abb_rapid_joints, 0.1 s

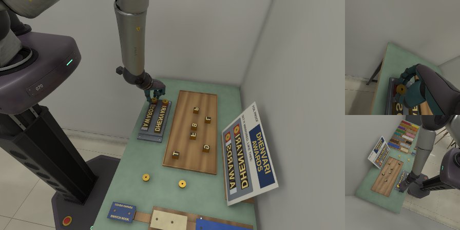R joints -19 71 17 115 -22 -32 -28, 328 296 51, -1 0 -100, 32 95 -1, 29, tips 15 25 125, 24 69 125, 6 69 125, -10 41 66, -21 39 59. Torso joints 865. Base. Camera 546 -294 610, -14 67 -73, 98 22 1
MoveAbsJ [-19.0,71.1,17.0,114.7,-22.1,-31.6,-28.4], vmax, fine, tool0;
g_MoveTo 29.4;
Set_thumb [14.6,24.8,124.7];
Set_index [24.1,69.1,125.3];
Set_middle [6.2,69.2,125.1];
Set_ring [-9.9,40.5,65.6];
Set_little [-21.2,39.1,59.4];
Set_torso [865.4];
Set_base [0.0,0.0,0.0];

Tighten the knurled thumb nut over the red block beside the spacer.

MoveAbsJ [-2.3,76.6,30.4,108.0,-54.0,-9.3,-32.0], vmax, fine, tool0;
g_MoveTo 19.4;
Set_thumb [14.6,30.8,124.7];
Set_index [24.0,64.6,125.3];
Set_middle [6.2,64.8,125.1];
Set_ring [-10.0,40.6,65.1];
Set_little [-21.7,39.2,58.9];
Set_torso [866.5];
Set_base [0.1,0.0,0.0];
